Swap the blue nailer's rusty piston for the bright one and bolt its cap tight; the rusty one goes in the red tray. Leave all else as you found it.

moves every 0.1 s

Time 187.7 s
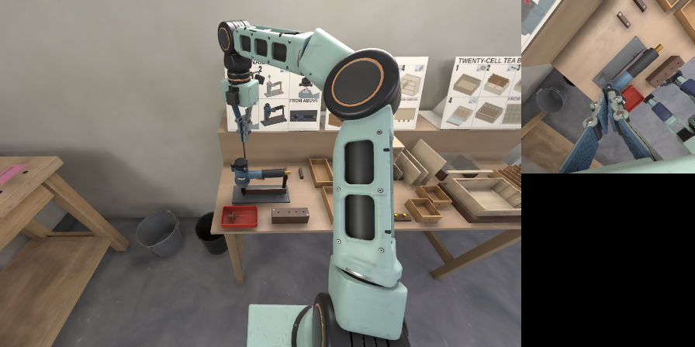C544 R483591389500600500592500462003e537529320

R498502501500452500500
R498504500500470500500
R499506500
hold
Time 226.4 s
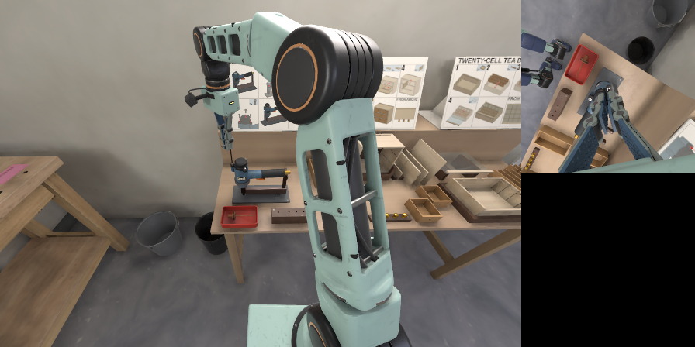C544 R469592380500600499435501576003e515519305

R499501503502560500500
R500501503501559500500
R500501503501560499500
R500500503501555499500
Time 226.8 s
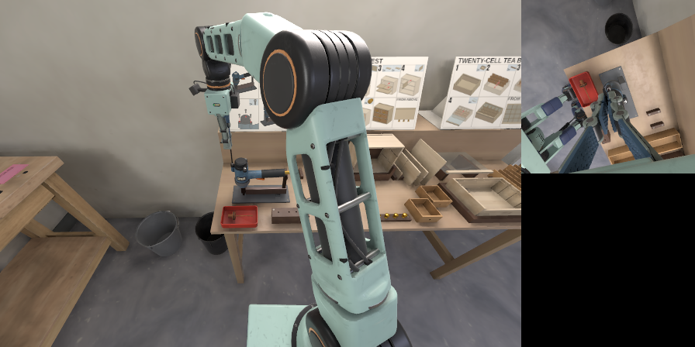C544 R469592381500600500519500598003e511519304

R500497502501531499500
R500493500500503500500
R500493499500473500500
R500497497500451501500
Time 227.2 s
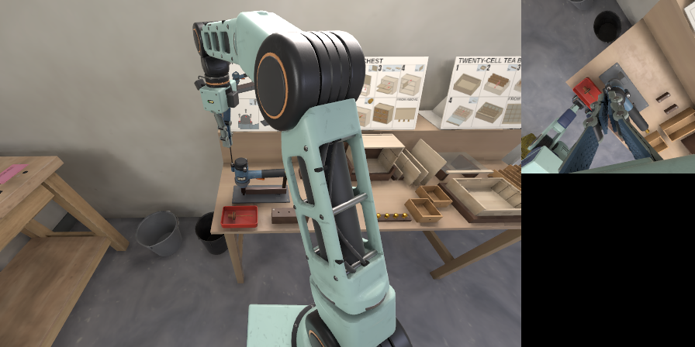C544 R469590381500600500529500596003e510519304

R500500497499442501500
R501501497499441500500
R501501498500441500500
R501500498500441500500e512500504
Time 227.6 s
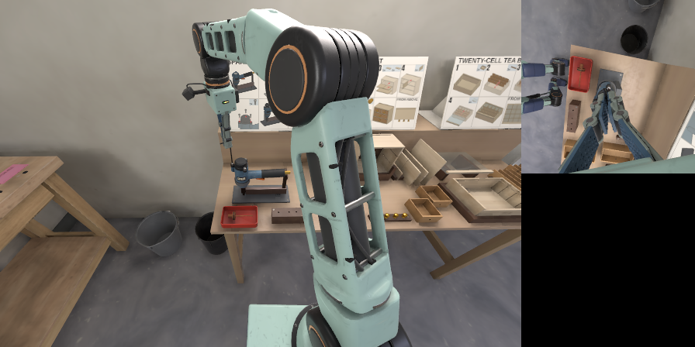C544 R469591380500600500445500583003e514518304

R502500498499440500500
R503500499499440500500
R503500499499440501500
R503500499499440500500
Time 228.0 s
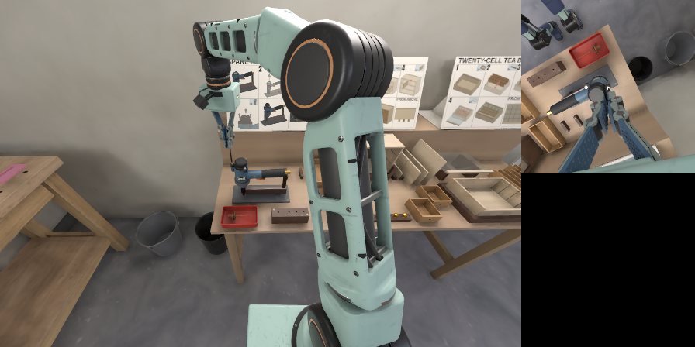C544 R470590379500600500402500520003e519518306

R503501500499440500500
R502500502499441500500
R502500502499441500500
R502500502500440500500
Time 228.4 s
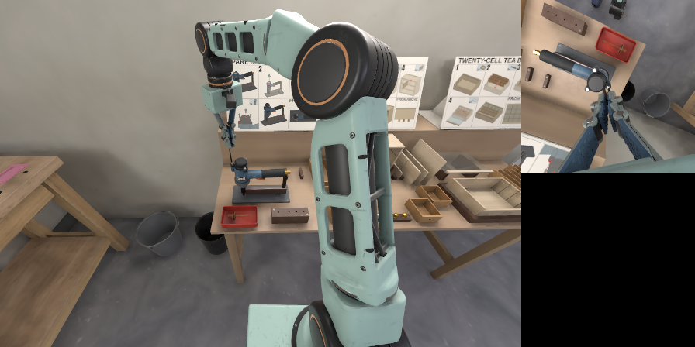C544 R471590380500600500431500428003e522520308

R502501502500440500500
R501500503499439500500e512507510
R500500503499440500500
R500500503499441500500
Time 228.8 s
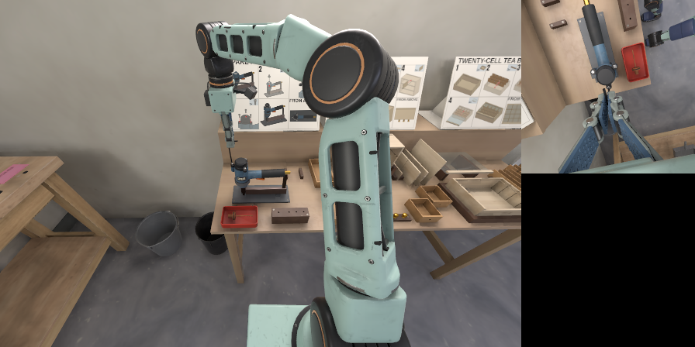C544 R472591381500600500513500401003e527522312

R499500502499441500500
R498500503499440501500
R498501503499440501500
R498501502500441501500
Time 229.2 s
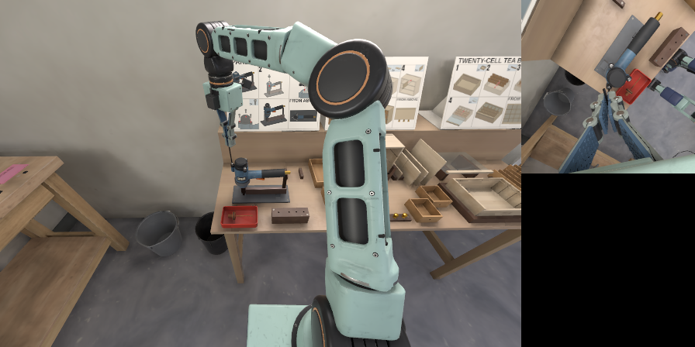C544 R471591382500600500585500448003e529525316

R497501500500444500500
R497501500500451500500e506509509
R498504500500470500500
R500506501500490500500
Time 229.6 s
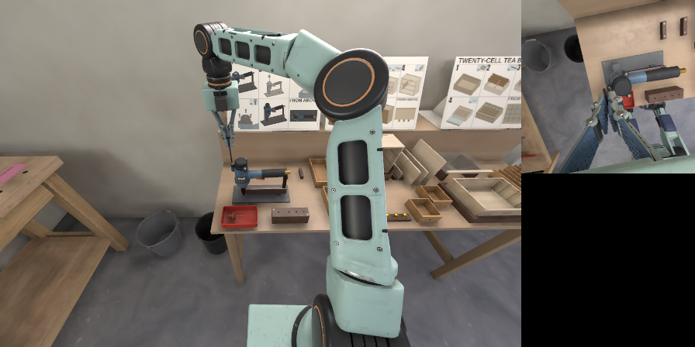C544 R470591382500600500599500513003e532528319

R500504500
R500503500500500500500
hold
hold
